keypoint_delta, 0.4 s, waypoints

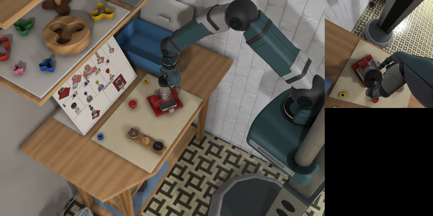R 7 1236 1062, -40 80 46, 52 60 -60, 43, tips 15 7 124, 15 86 125, 7 44 74. Base. Camera 1426, -1 81 59, 100 1 0

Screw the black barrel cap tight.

R509500509485507473484494495t500507500i500491500m500500499
